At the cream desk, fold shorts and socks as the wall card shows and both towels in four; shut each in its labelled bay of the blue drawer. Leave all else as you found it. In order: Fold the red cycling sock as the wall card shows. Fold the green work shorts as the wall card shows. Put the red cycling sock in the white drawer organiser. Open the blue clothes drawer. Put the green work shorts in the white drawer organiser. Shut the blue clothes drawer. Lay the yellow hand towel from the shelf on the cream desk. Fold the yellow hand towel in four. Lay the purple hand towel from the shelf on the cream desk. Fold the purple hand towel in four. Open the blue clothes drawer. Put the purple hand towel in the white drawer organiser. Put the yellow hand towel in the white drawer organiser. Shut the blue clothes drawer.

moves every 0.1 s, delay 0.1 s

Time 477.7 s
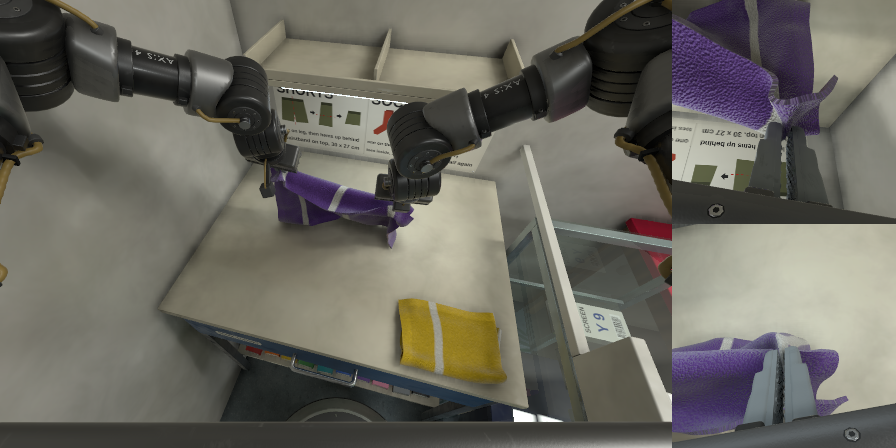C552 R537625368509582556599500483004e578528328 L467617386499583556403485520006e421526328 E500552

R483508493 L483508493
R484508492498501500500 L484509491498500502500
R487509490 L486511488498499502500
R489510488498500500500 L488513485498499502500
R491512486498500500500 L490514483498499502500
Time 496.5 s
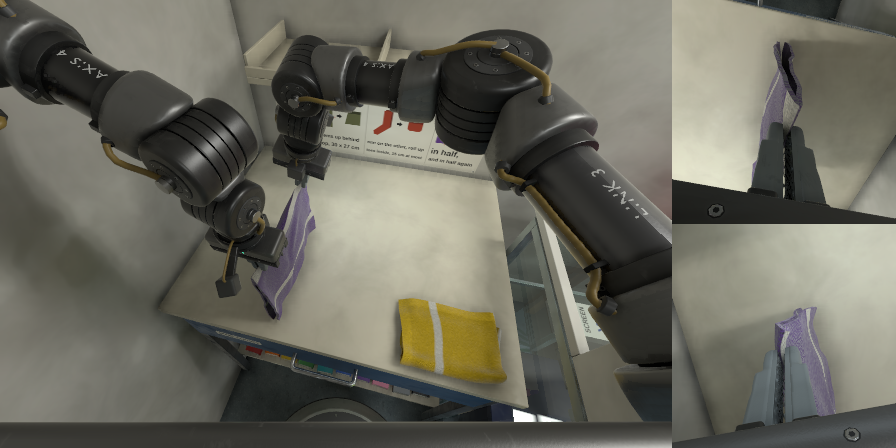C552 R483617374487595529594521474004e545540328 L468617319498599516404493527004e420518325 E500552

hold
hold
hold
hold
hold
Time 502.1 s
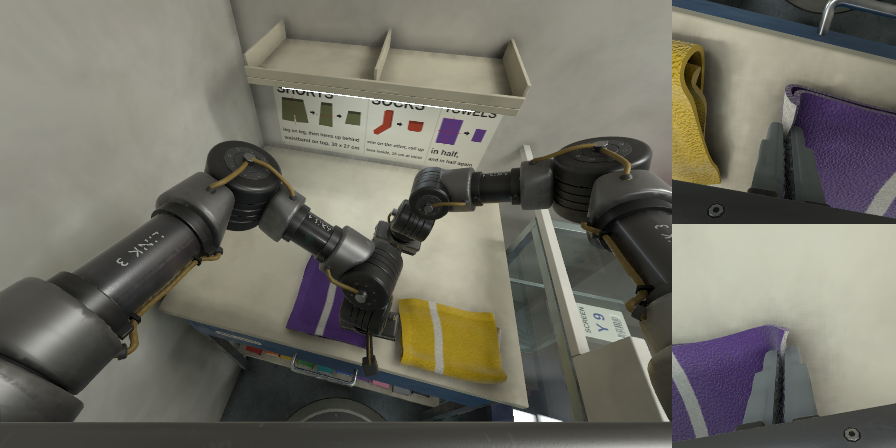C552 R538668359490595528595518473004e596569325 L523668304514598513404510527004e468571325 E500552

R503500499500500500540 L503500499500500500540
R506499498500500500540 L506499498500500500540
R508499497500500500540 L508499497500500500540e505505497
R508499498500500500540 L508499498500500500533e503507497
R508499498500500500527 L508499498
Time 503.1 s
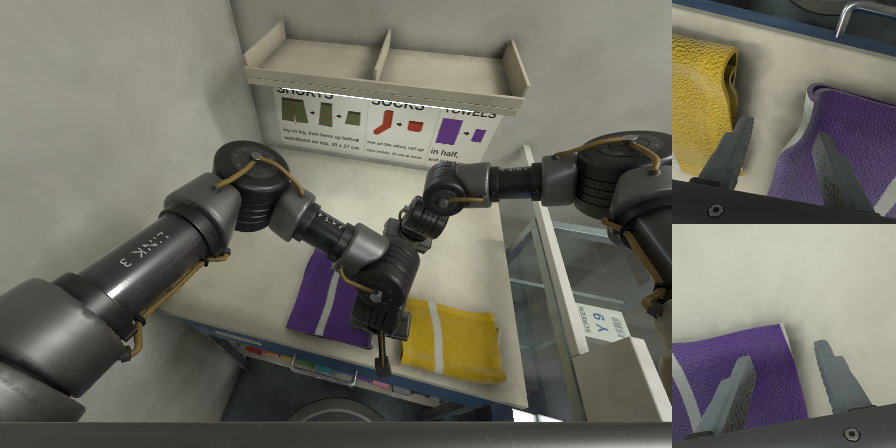C552 R543661358490595528595518473050e602564323 L528660303514598513404510527050e472568324 E500552

R497482500 L495482502
hold
hold
hold
hold
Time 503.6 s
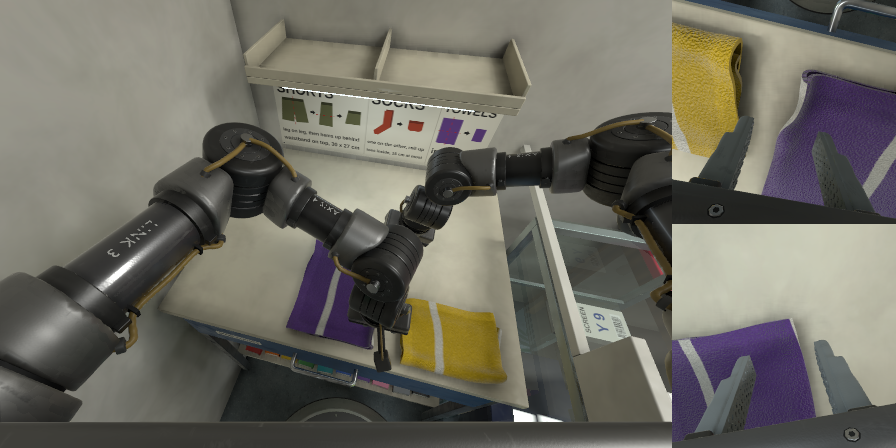C552 R542656358490596528595518473050e602560324 L527656303514598513404510527050e471565325 E500552

hold
L495505499500500500460
L491510499500500500460
L488512499500500500464
L488512499
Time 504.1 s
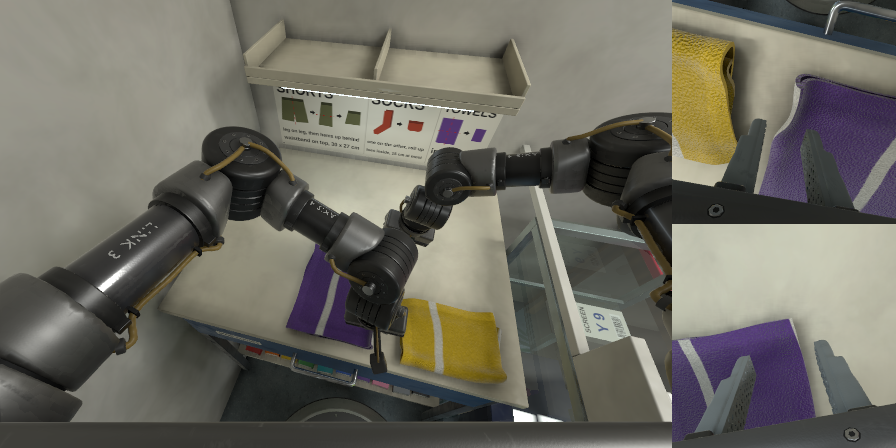C552 R542656358490596528595518473050e602560324 L523659303514598513404510527010e469567326 E500552

L490513498
L493514498
L496514498
L500513498
L502511498
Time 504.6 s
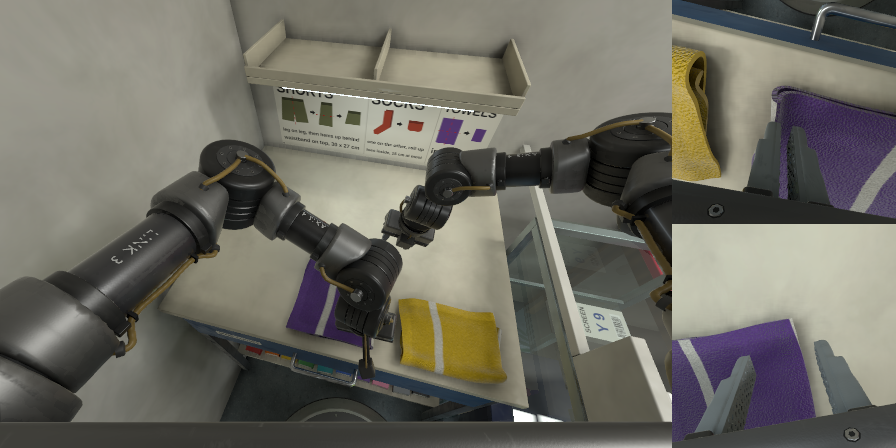C552 R542656358490596528595518473050e602560324 L521666302514598513404510527008e466572325 E500552

L504510498
L506509497
L509507497
L510505497
L510502497
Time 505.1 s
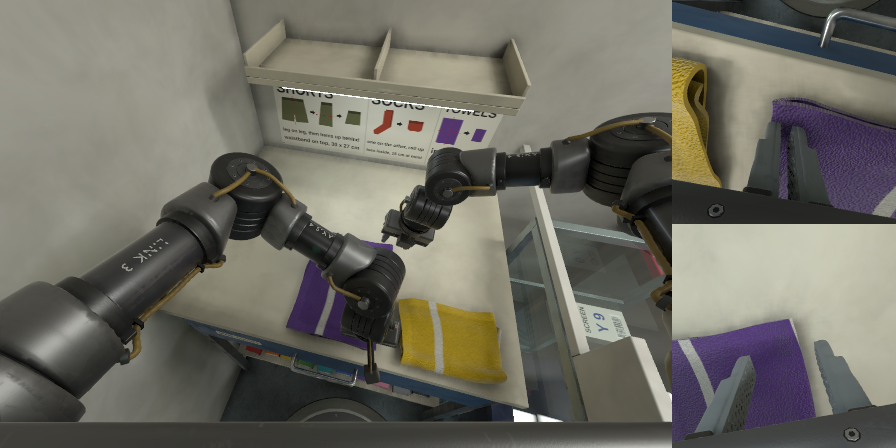C552 R542656358490596528595518473050e602560324 L524669301514598513404510527008e469576323 E500552

L508494498
L507484500
L504477502
L501477502
L500484502
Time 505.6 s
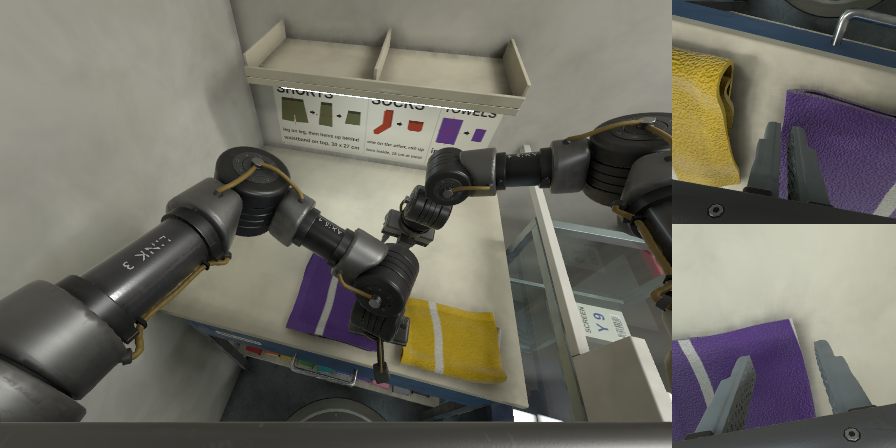C552 R542656358490595528595518473050e602560324 L527661301514598513404510527008e472571324 E500552

hold
L500499500
hold
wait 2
R501499498501494499504 L492498505499494500540
R502498497501488499500 L484496510498487500540
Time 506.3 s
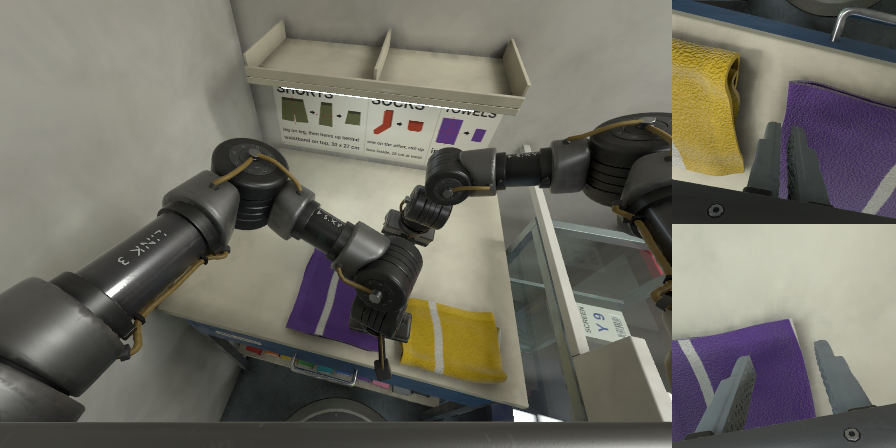C552 R542656357489595528596517478050e602560324 L525660302513598513403510522014e471569324 E500552

R503498496501484498500 L479495513497484501540e482492508
R502499495501484498500 L478494512497484501532e483491507
R502499494501484499500 L479494511498484501500
R503499494501484499500 L479494511498484501500e483489507
R503498496501484499500 L479494511498484501500e485483507
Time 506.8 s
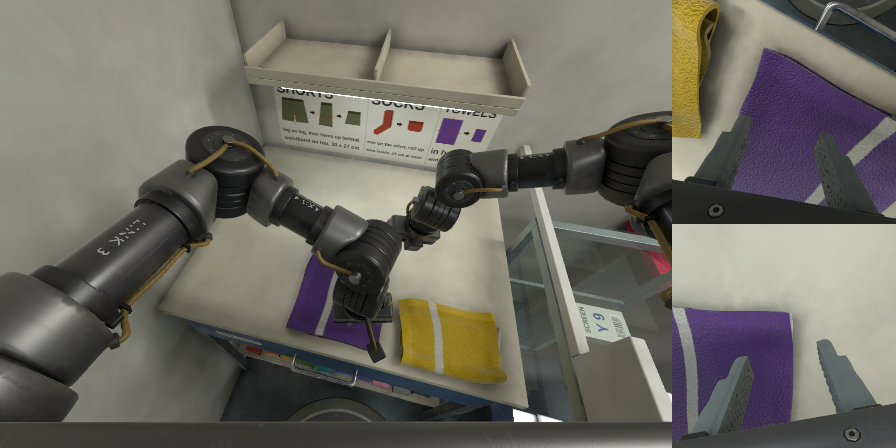C552 R544655355484595526599515503054e607559322 L516658307509599511400509497053e462566328 E500552

R503498496501484498500 L479494512497484501500e484485506
R502498496502484498500 L479495512497484501500
R502498495502484499500 L479495513497484501500
R502499495501484499500 L479496514498484501500
R502499495501484499500 L481497515498484501500
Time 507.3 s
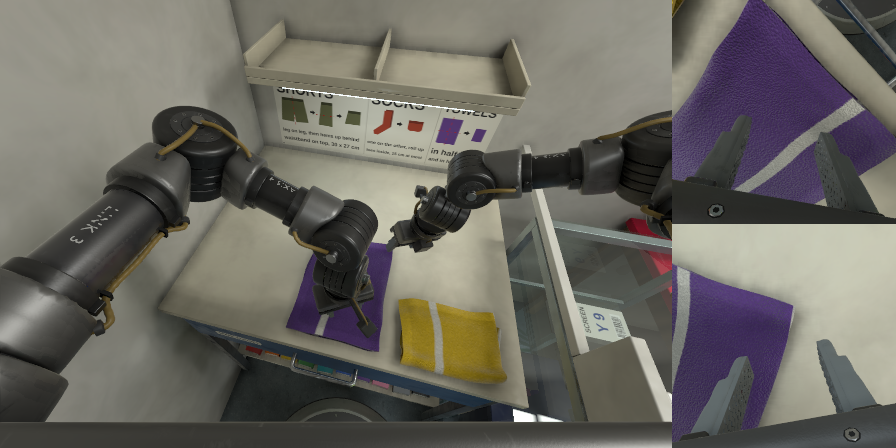C552 R545654353480595523594512533054e610557321 L505655315504600509406507466053e453561331 E500552

R502499495501484498500 L482500516498484501500
R502499493501485498500 L482502517497485501500
R501500488502485499500 L484504516498485500500
R499502483502484500500 L488504515498484500500
R496505480502484500500e503500498 L490506514499483500500
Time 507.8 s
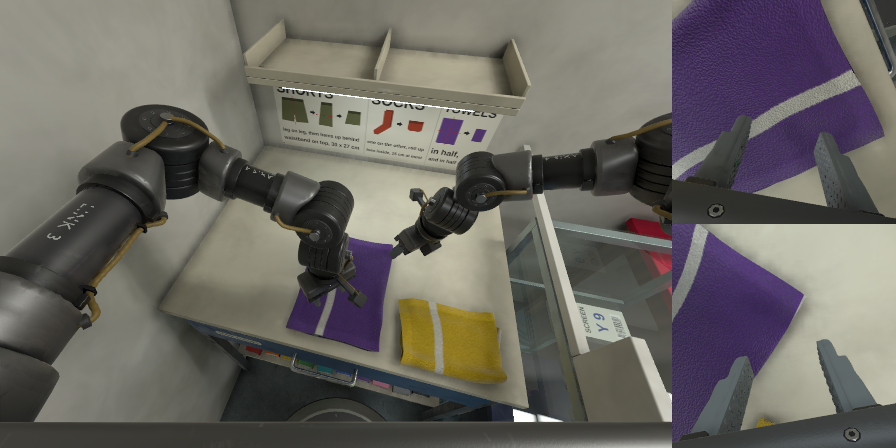C552 R545654347476595520581509558054e613556319 L497656323501600505419504442053e444562332 E500552

R492507482502484500500e499503500 L492507515499484500500
R489508484502484499500e496505502 L492508515499484500500
R486509485502484499500e493508503 L493509516498484500500
R486510486502484500500e492508503 L494509515498484500500
R486511487503484500500 L494509516499484500500
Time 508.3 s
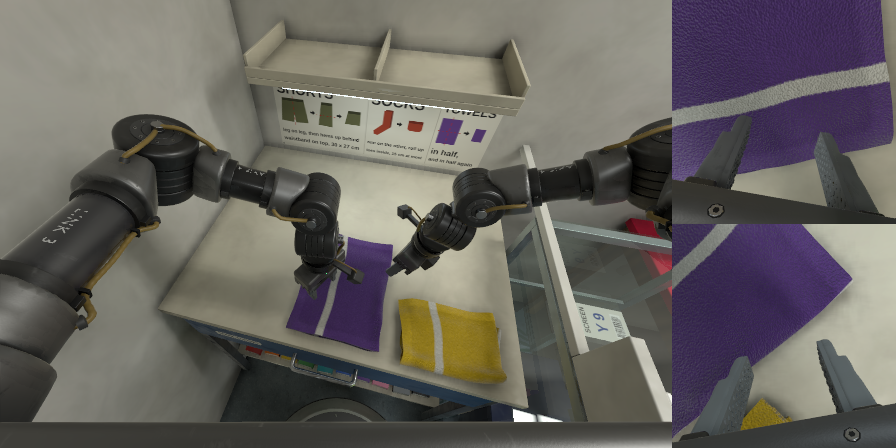C552 R540659340472595516564506576054e611559320 L494660330500600503436502423053e440565331 E500552

R486511488503484500500 L494509515499484500500
R485511487502483500500 L494510515499484499500
R485510488502483500500 L494510515499484499500
R485510488502484499500 L494510515499484500500
R486510487502484499500 L494509515499484500500
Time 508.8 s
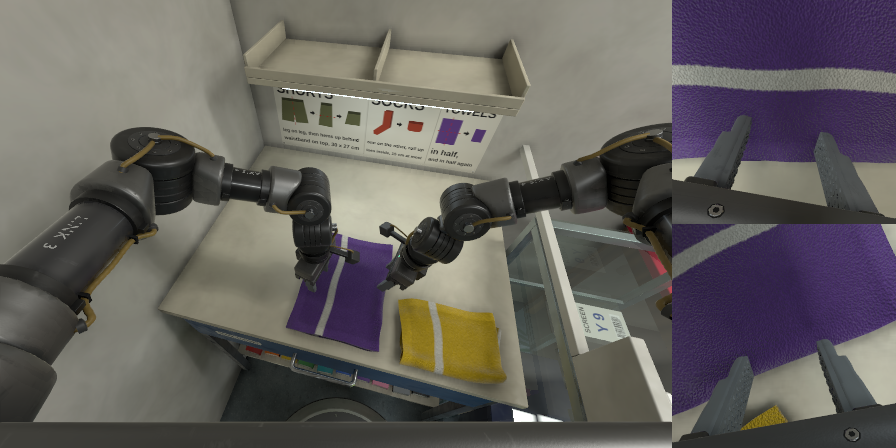C552 R533664334469594512540502591054e606563322 L491665337500600501459501409053e437570331 E500552

R487510486502485500500 L494508515499485500500
R492506491502490500500 L496505510499490500500
L499502504
hold
R501500499
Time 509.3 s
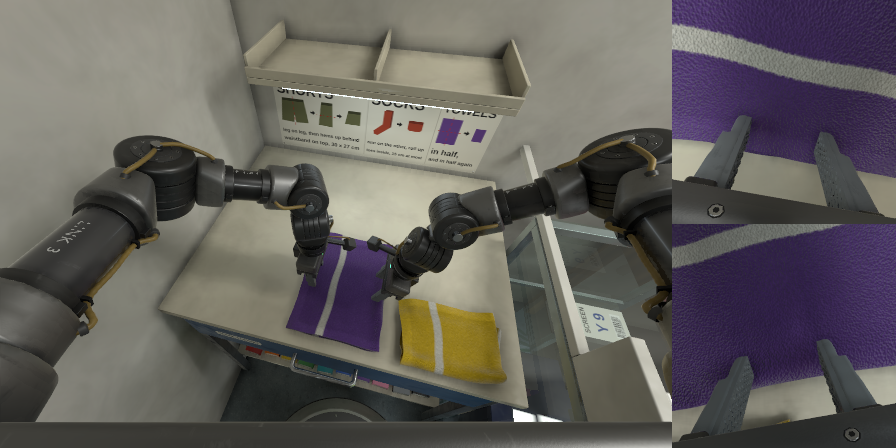C552 R529667331467594509527500596054e603565323 L490667341500600500473500404053e437572330 E500552

hold
hold
L499501500
R500504500 L500504500
R499507500 L500508500
R499507500 L500508499
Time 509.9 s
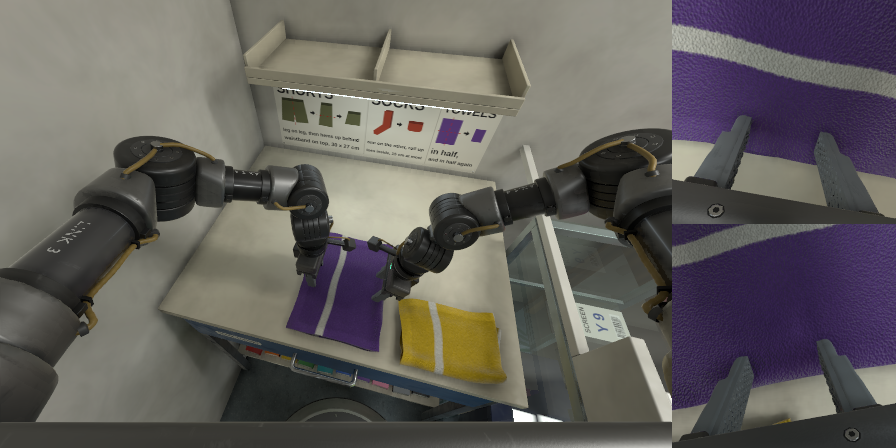C552 R529668331467594509527500596054e603567323 L490669342500600500473500404053e437573330 E500552

R499504501 L500506500
R499502501 L500504500
R499502500 L500503500
R499502500 L500502499
R499503500 L500503500
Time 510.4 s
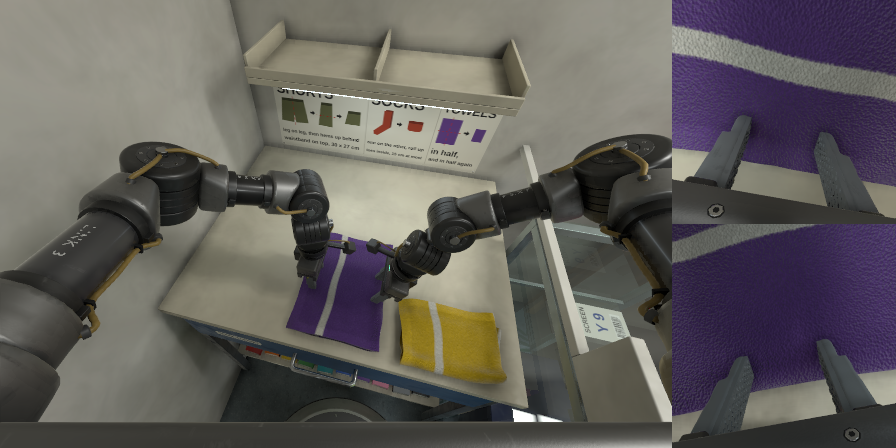C552 R529670331467594509527500596054e603568323 L490671342500600500473500404053e437574330 E500552

R499503500 L500503500
R499503500
R499502500
R499502500 L500502500
R499502500
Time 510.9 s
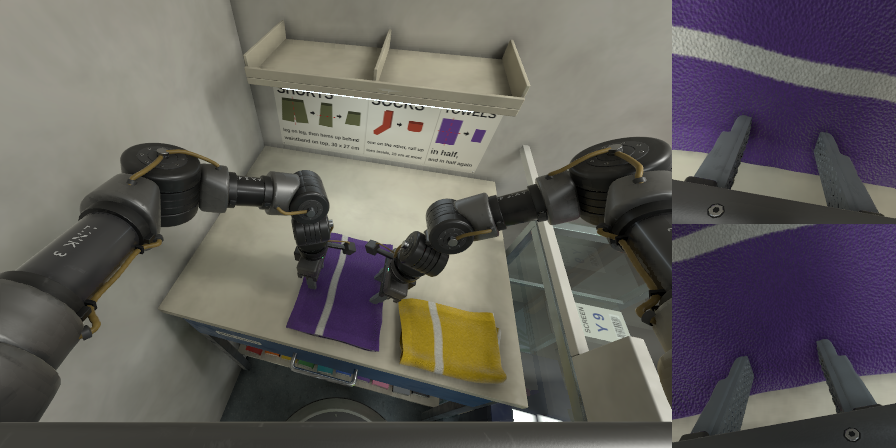C552 R528671331467594509527500596054e602569323 L490671342500600500473500404053e438575330 E500552

hold
hold
R500501500500500500490 L500502500500500500490
R500502500500500500490 L500502500500500500490
R499502500500500500490 L500502500500500500490
R499502501500500500490 L499502500500500500490
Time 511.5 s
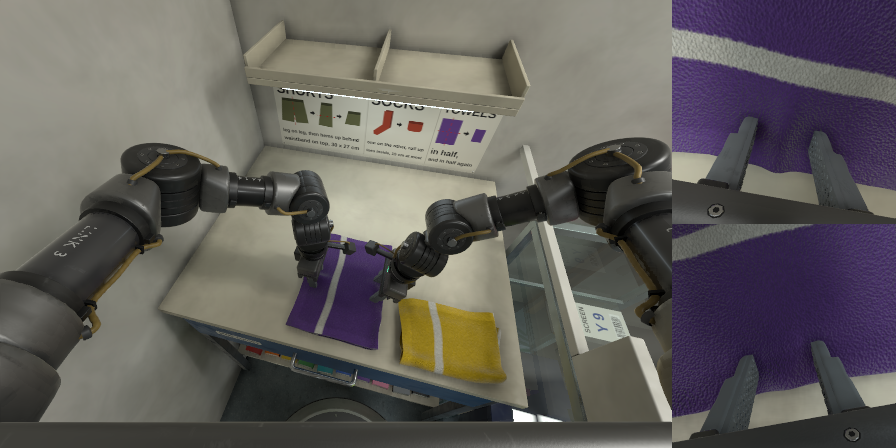C552 R528671331467594510527500596044e602569323 L490671342500600500473500404040e438575330 E500552

R500502501500500500490 L499503500500500500490
R500502501499500500490 L499503500500500500490
R500502500499500500490 L500502500500500500490
R500503500500500500490 L500502500500500500490
R500503500500500500490 L499503500500500500490
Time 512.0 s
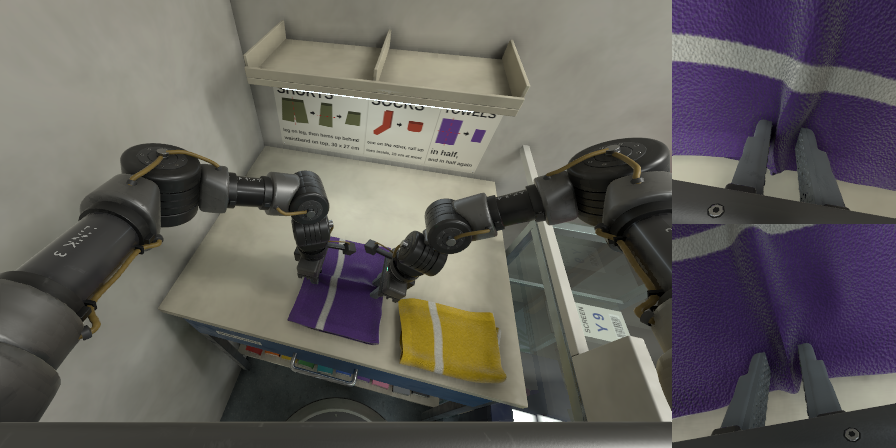C552 R528671331467594509527500596016e602569323 L490671342500600500473500404014e437575330 E500552

R501503500500500500492 L499503500500500500492
R501502500500500500492 L499503500500500500493
R501503500500500500495 L499503501500500500494
R500503500500500499495 L499503501499500500494
L499502500499500500495
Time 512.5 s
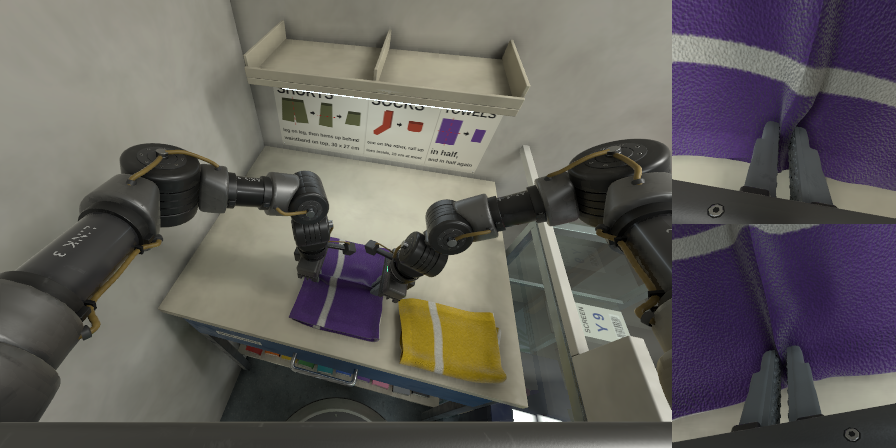C552 R528671331467594510527500596007e602569323 L490671342500600500473500404010e437575330 E500552

hold
L499503500
R501503500
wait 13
R501494501 L500492502501500500500
R502484502501500500500 L500482503502500500500
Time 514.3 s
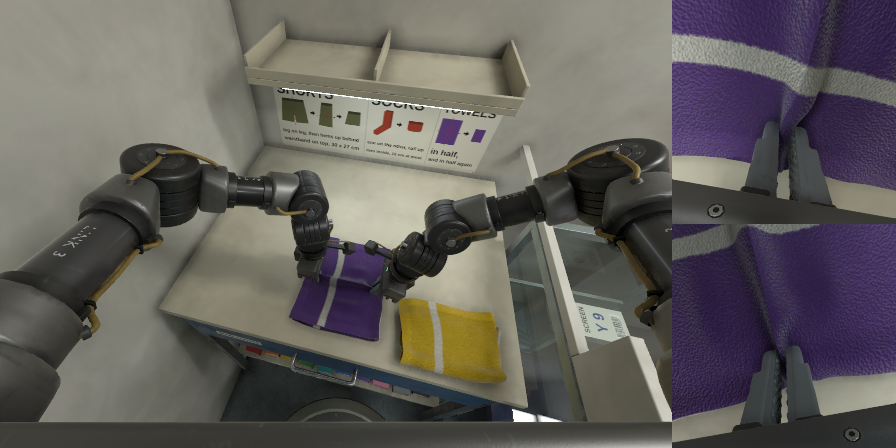C552 R528670331467594510527500596006e602569323 L490670342500600500473500404009e437574330 E500552

R501476503502500499490 L500475503503500500500
R501473502503500499500 L500474502503500500500
R501473502 L501474502
R502474503502500499500 L501474503502500499500e498476504
R502475505502499499500 L501474505502500499500e498471504
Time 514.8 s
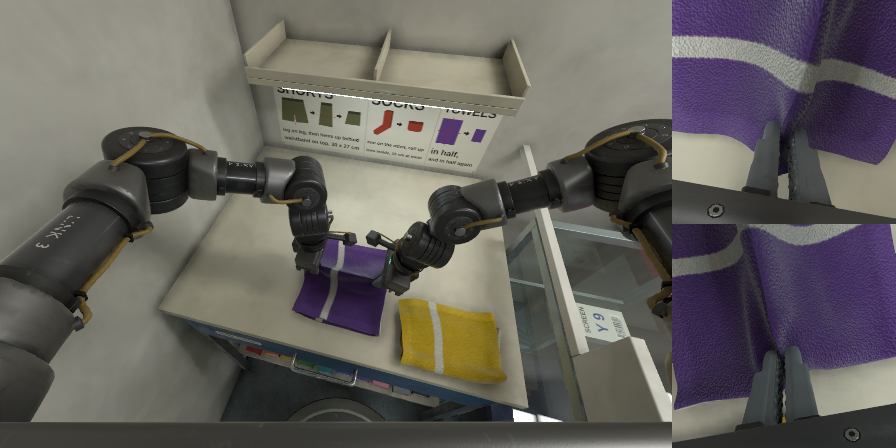C552 R529659332468594513527496596005e604559324 L490659343501600504473504404009e435565332 E500552

R502475507503499499500 L501475507503500499500e498473503
R501477509506500498500 L501477509506500499500e497480502
R501479510510500497500 L501479511510500498500
R501482512513500497500 L501481513513500497500
R502481515513500497500 L501482514513500496500
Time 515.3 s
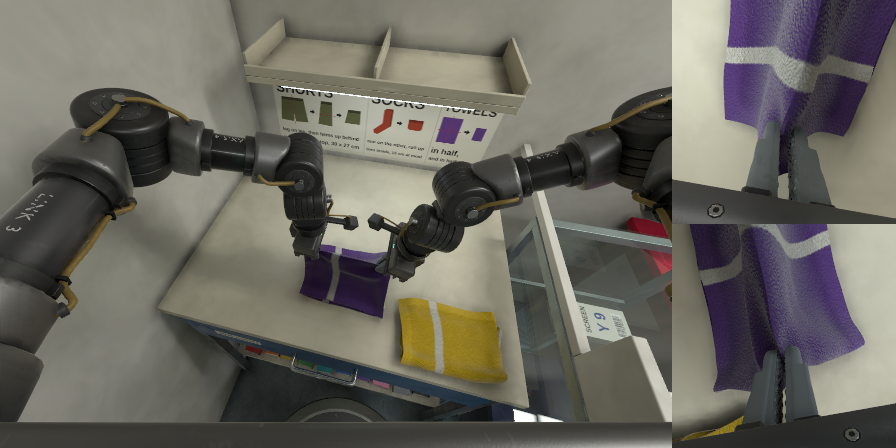C552 R529645337471593525526483595005e603549324 L491645348504598517474518405009e432554332 E500552

R502483515513500496500e490485504 L502483515513500496500
R502484516513500496500e488484504 L502484516513500497500
R502484516513500496500 L502484517513500497500
R503486516513500496500 L502486516513500497500
R502483517513500496500 L502483517513500496500
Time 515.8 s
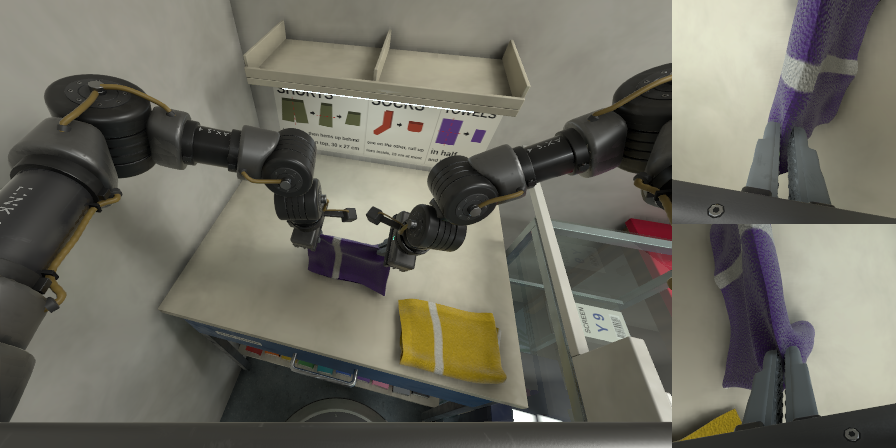C552 R531638345477587544525461589005e599544325 L492638355510592538475539411009e429551332 E500552

R502485515513500497500 L502484515512500497500
R501490509508500498500 L500490509508500498500
R501496504
L500499501
hold
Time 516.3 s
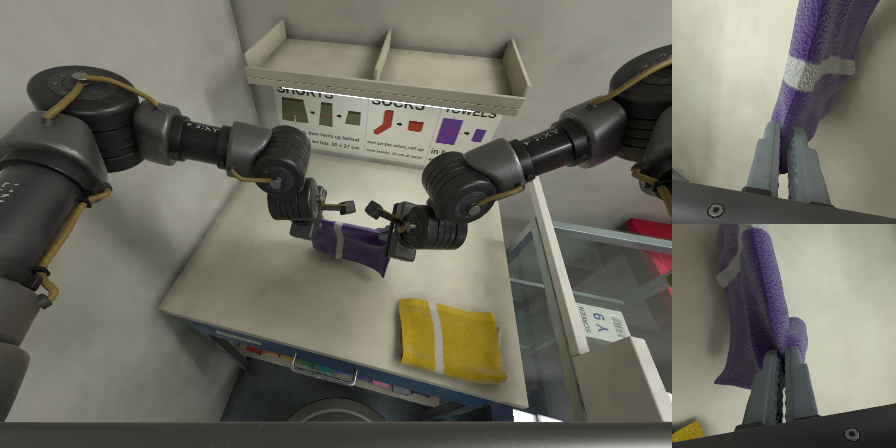C552 R531634349479582554523451584005e597542326 L493634359513587548477550417008e428549332 E500552

L500500500
hold
hold
hold
L500501499
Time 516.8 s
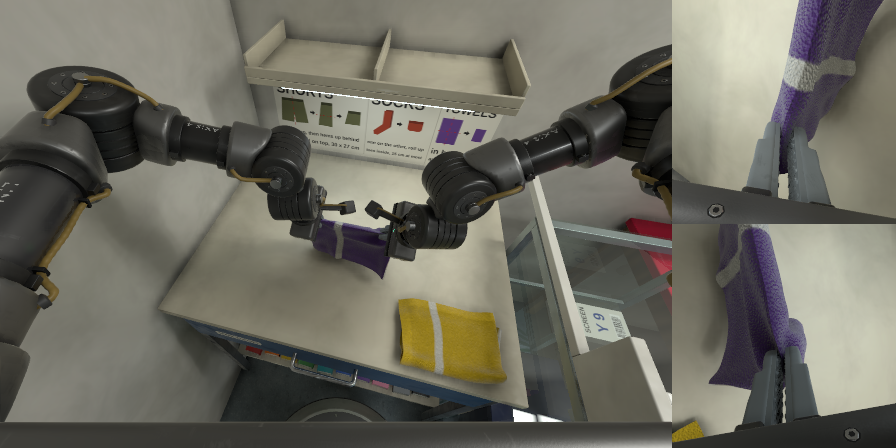C552 R531634349479582553523451584005e597542326 L493634359513587548477550416008e428549332 E500552

hold
hold
hold
hold
hold
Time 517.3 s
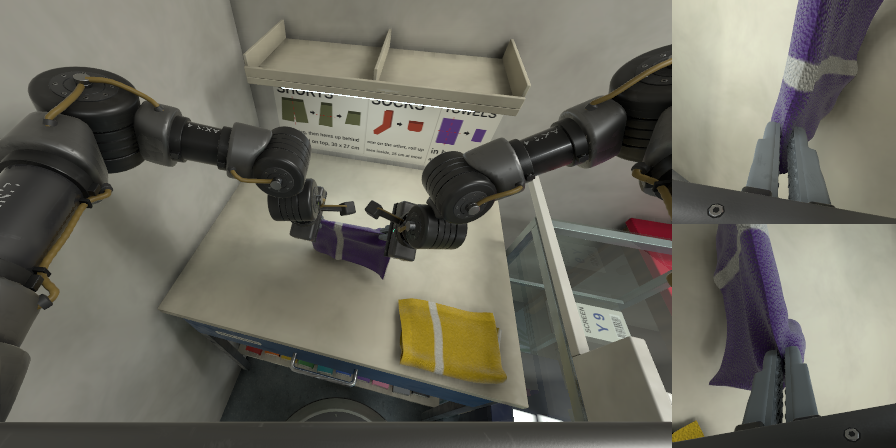C552 R531634349479582553523451584005e597542326 L493635359513587548477550416008e428550332 E500552

hold
hold
hold
hold
hold
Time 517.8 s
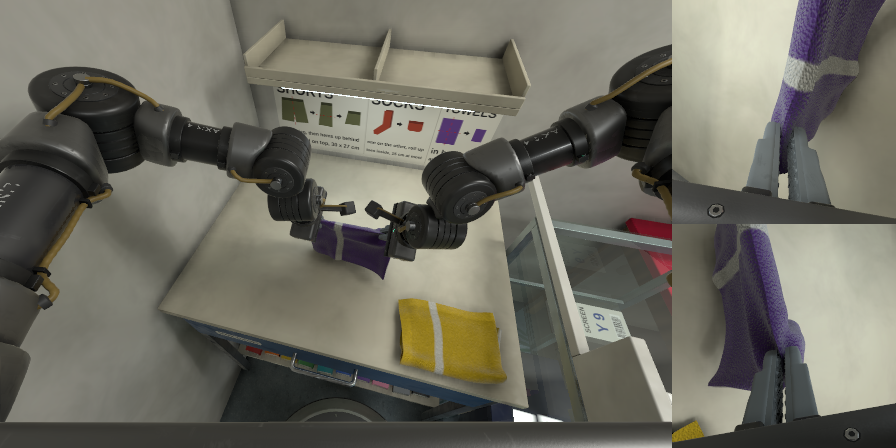C552 R531634349479582553523451584005e597542326 L493635359513587548477550416008e428550332 E500552

hold
hold
hold
hold
hold
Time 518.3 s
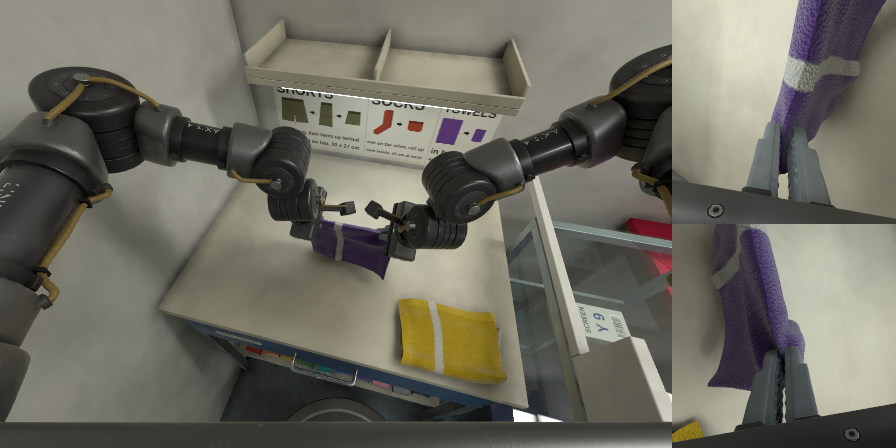C552 R531634349479582553523451584005e597542326 L493635359513587548477550416008e428550332 E500552

hold
hold
hold
hold
hold
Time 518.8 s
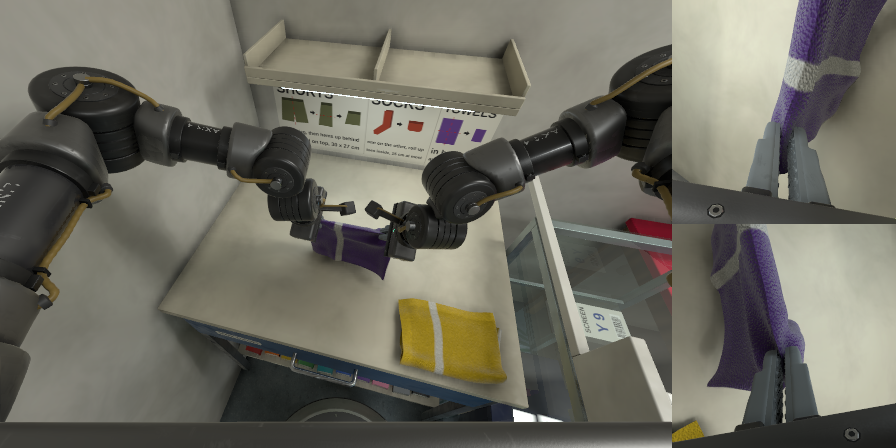C552 R531634349479582553523451584005e597542326 L493635359513587548477550416008e428550332 E500552

hold
hold
hold
hold
hold
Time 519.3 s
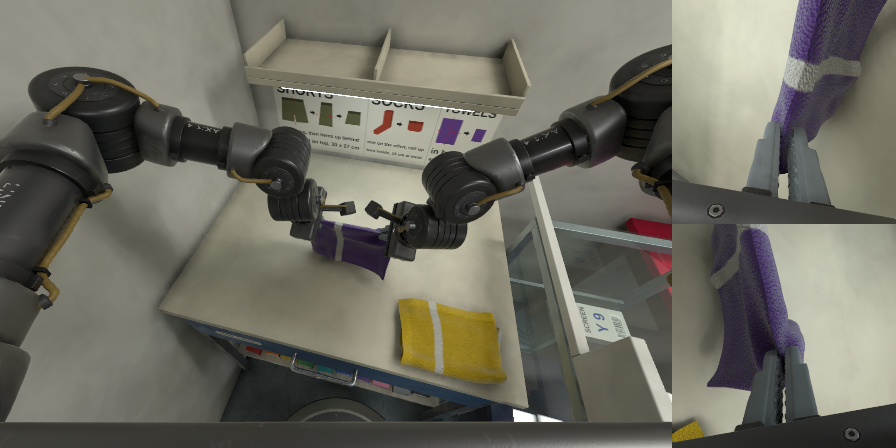C552 R531634349479582553523451584005e597542326 L493635359513587548477550416008e428550332 E500552

hold
hold
hold
hold
hold
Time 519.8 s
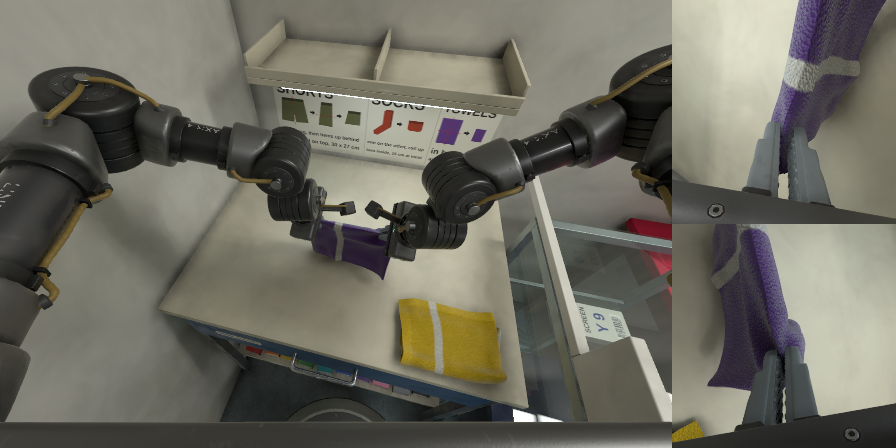C552 R531634349479582553523451584005e597542326 L493635359513587548477550416008e428550332 E500552

hold
hold
hold
hold
hold
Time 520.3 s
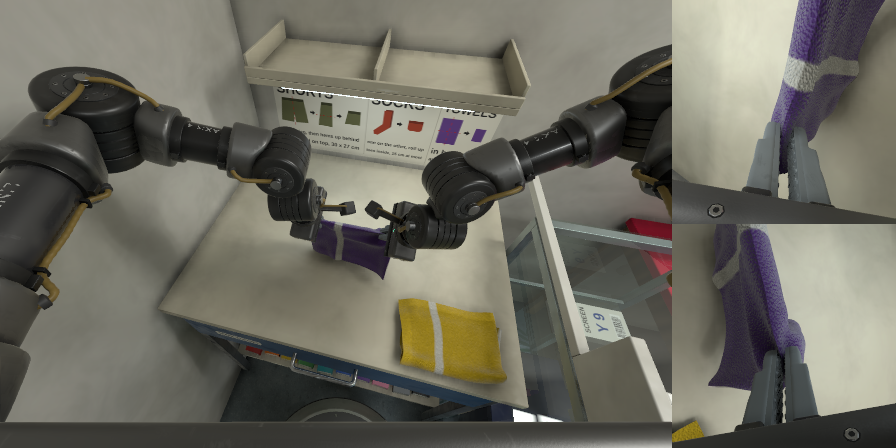C552 R531634349479582553523451584005e597542326 L493635359513587548477550416008e428550332 E500552

hold
hold
hold
R501505502503500499500 L501505503503500499500
R501510503506500498500 L501510505506500498500
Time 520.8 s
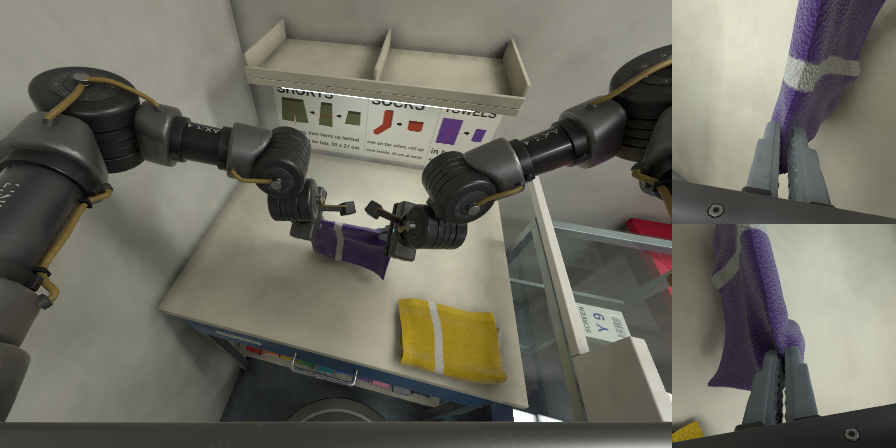C552 R531635349480581554523450584005e596542326 L493635360514586549477551417008e428550332 E500552

R501514503507501498500 L501514505507500498500
R501514502507501498500 L500513503506500498500
R500513497506500499500 L499513497504500499500
R498512491 L498512491503500499500
R497510486502500499500 L497510487
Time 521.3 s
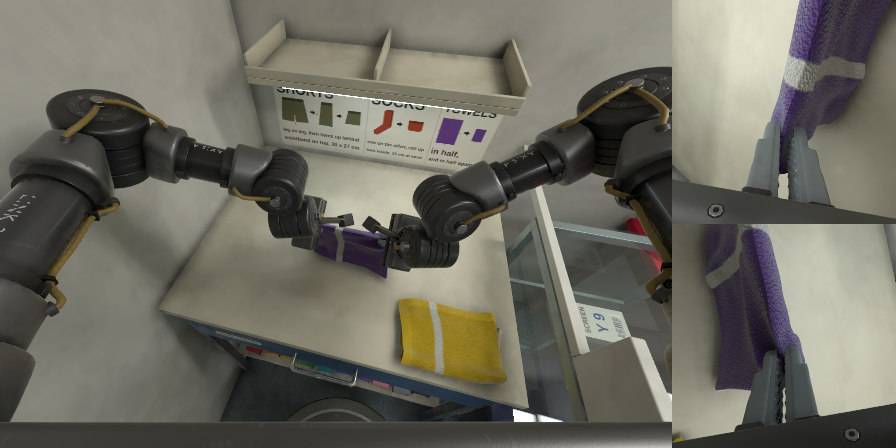C552 R531642348481576562522442578005e593551328 L493642359516581556478558422008e427557332 E500552

R496508485 L496508485502500500500
R495508483 L494508483500500500500
R495508482499500500500 L494508480e502503500
R495507479 L494506480498500501500
R495505479498500500500e469500504 L495504479
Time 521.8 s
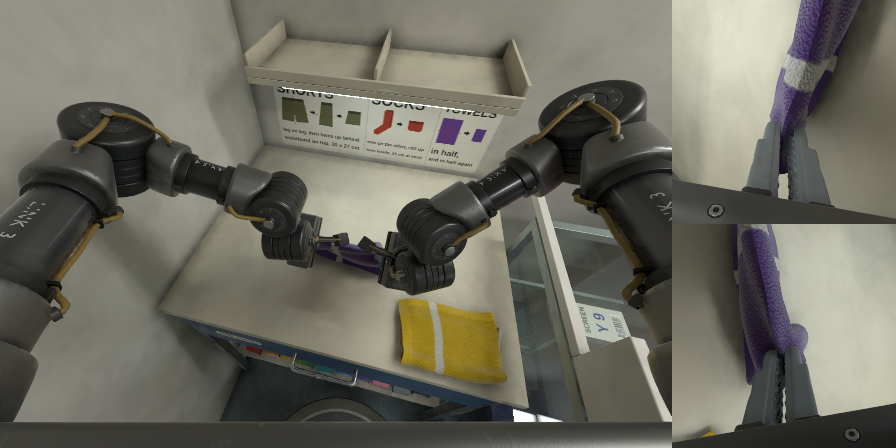C552 R529646340482576562522442578005e583554330 L490646351516581556478558422008e427560331 E500552

R495504478e463499504 L495504478498500501500
R494503479498501500500e460499503 L494503478
R494503478e456501501 L493502479498500501500
R495503480e456501500 L494503480e511496503
R497501487499500500500e469499499 L497501487e510494503
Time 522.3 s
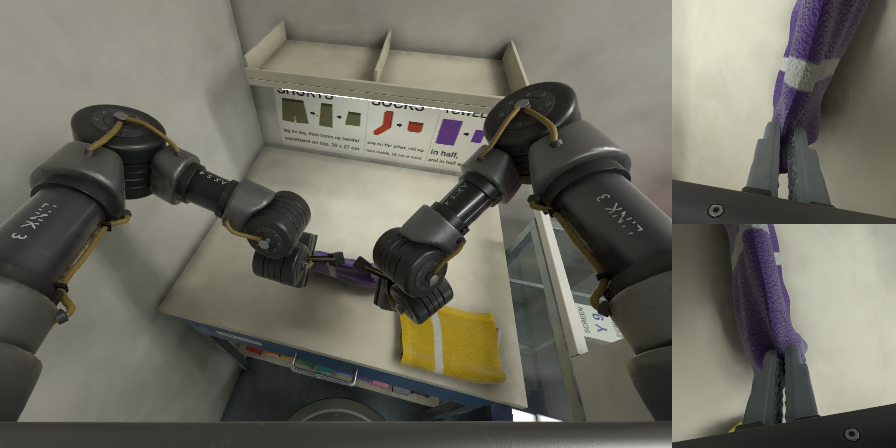C552 R526649330481578560522444580005e565556331 L487649341515583553477555420008e430562332 E500552

Re487501501 L499502494499500500500
hold
hold
hold
hold
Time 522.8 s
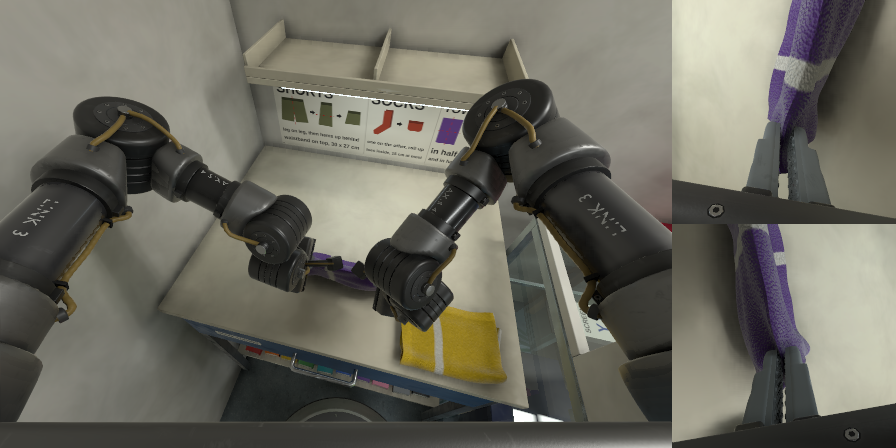C552 R525647328481579559523445580005e561554331 L487648339515584552477555419008e431559332 E500552

hold
hold
R498506493497500501500 L498506492497500501500
R496511485493500502500 L496512484493499502500
R495515480491500502500 L495515479491499503500
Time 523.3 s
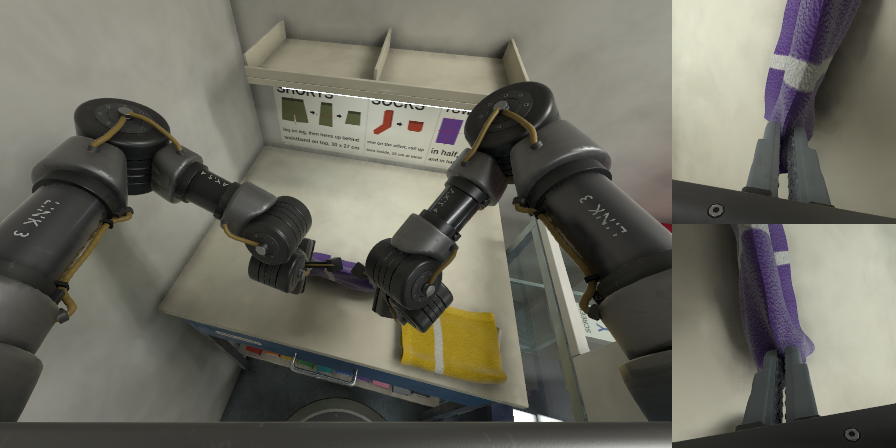C552 R524650325480581555524450583005e564557331 L486651335513587548477550416008e432560332 E500552

R495515480491500502500 L495514480491500503500
R494515480490500503500e525517498 L495515480490500503500
R495515481490500503500e528518497 L495516481490500502500
R495514482491499503500e526518496 L495515482491500502500
R496514483491499503500e524517495 L495514484492500502500
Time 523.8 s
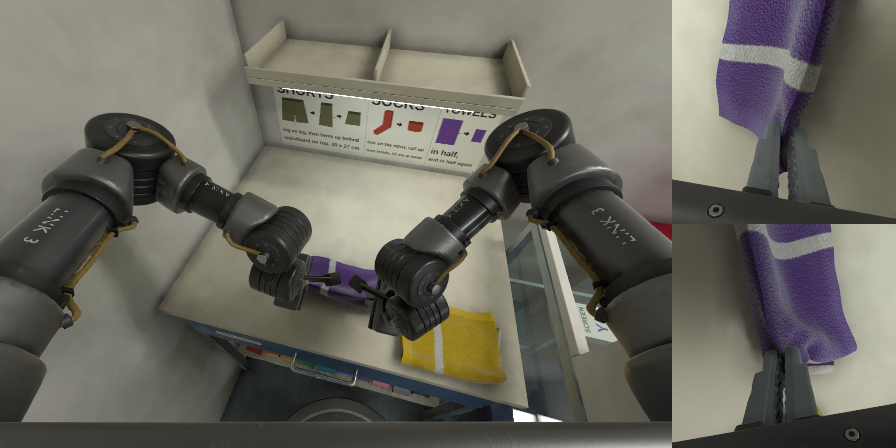C552 R522657316477587543525463589005e574565330 L484657327510593535475537410008e430565331 E500552

R495513484491500503500e523517495 L496514484491500502500
R496513485491500502500e521518494 L496514485491500502500
R496513484492500502500e517517495 L496513485491500502500
R496513484492500502500e513514496 L496512484492500502500
R496509485494500502500 L496509485494500502500
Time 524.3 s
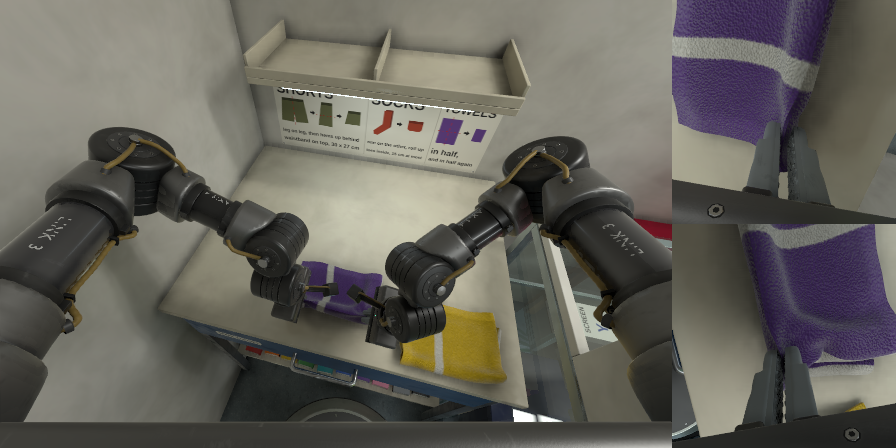C552 R520664309473592530526477594005e582573327 L482664319506597522474523406008e429570330 E500552

R497506487496500501500 L497506487496500502500
R497505488497500501500 L497504489497500501500
R497505489497500501500 L497504490497500501500
R498503493 L498503493
hold
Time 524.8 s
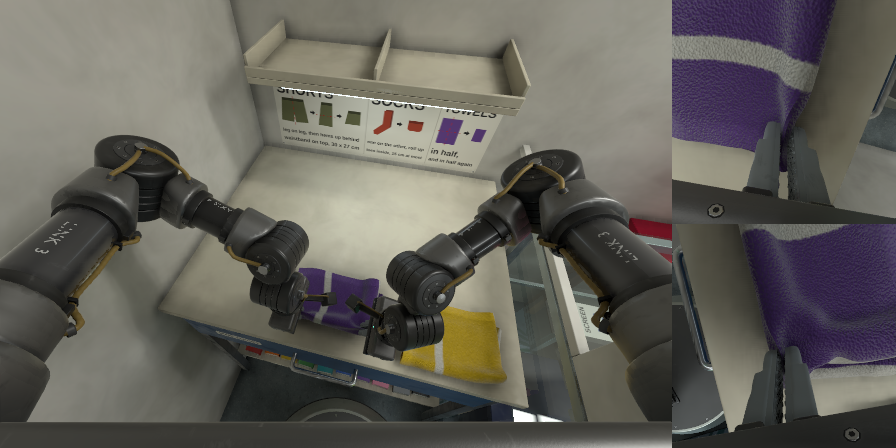C552 R518666303472592525527482595005e582577326 L480667314505598517474517405008e429572330 E500552

hold
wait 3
L500499501
hold
hold
hold
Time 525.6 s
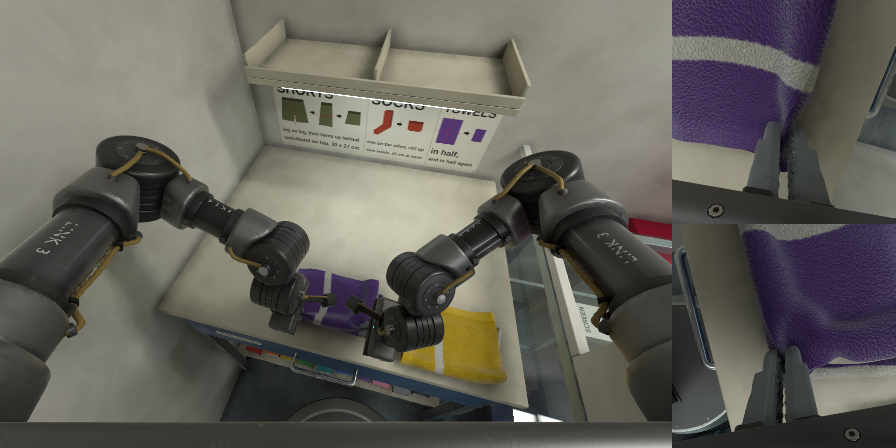C552 R518666303472592525527482595005e582577326 L480666314505598517474517405008e429572330 E500552

R499500496499500500540 L499500496500500500540
R498499493499500500540 L498500493500500500540
R497499490500500500540 L497499490500500500540
R497499491500500500540 L498499490500500500534
R498499491 L498499491
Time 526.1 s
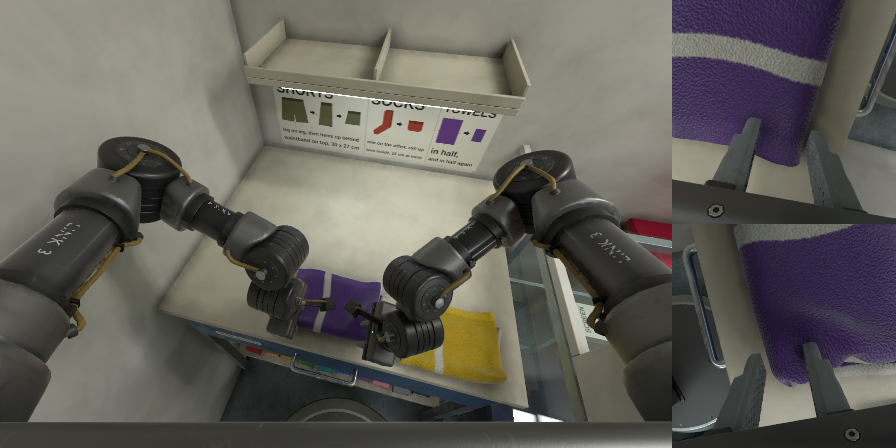C552 R517666300471593525527483595054e579578327 L479666310505598517474518405058e430573330 E500552

R499496491 L497497492499500500500
R505487492496500498500 L496487494497500501500e499485504
R510476493492500495500 L495476497494500502500
R516469500490501494500 L495469504492500502500
R519468506490501494500 L496468510491500502500
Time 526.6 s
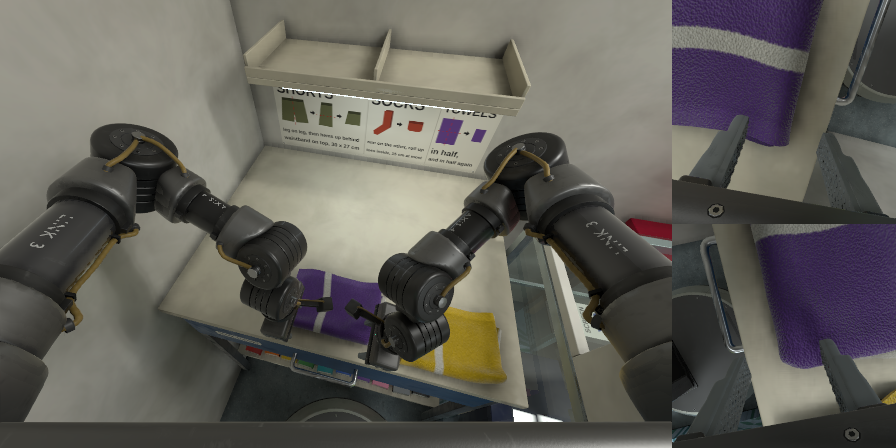C552 R522657297477596515527491596058e575567330 L477657310503600509473509404058e429565331 E500552

R521469511489501494500 L497468514492500502500e488465502
R520471510490500494500 L499471513492500502500e496458502
R513480506493500496500 L500481509e499468500
R505491502 L500491504
hold
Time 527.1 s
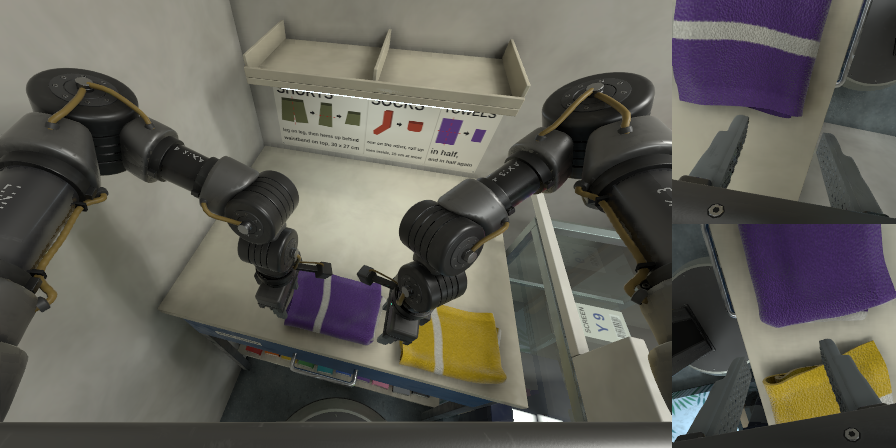C552 R528647301483598504527500596058e584551330 L477647314500600500473500404058e426550332 E500552

hold
hold
hold
hold
R501500500
